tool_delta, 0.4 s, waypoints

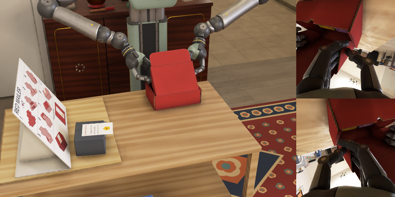R -10 825 1565, 60 55 -58, 79 -28 54, 0, tips 0 -5 142, 23 -10 139, 0 9 147, -23 7 147. L 182 826 1615, -26 57 -78, 95 30 -10, 0, tips 0 6 143, 23 0 144, 0 -8 147, -23 -8 146. Base. Camera 934, -1 51 86, 100 2 0

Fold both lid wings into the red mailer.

R503496503500498499500t500518490i500500500m500477487r500478489 L502505501500497501501t500480489i500500500m500521490r500521490 B500500500
